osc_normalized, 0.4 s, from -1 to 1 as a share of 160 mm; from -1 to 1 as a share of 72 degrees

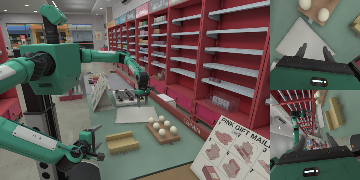R 413 -351 182, 22 96 -16, 0 -16 -99, 74. L 602 115 146, 0 0 -100, -73 -69 0, 59. Base. Camera 646 -1005 618, -8 95 -30, 100 8 -2

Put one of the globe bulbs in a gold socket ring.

[0.000, 0.000, 0.000, 0.000, 0.000, 0.000, -0.35, 0.282, -0.421, -0.083, 0.002, 0.005, 0.014, -0.08, 0.000, 0.000, 0.000]
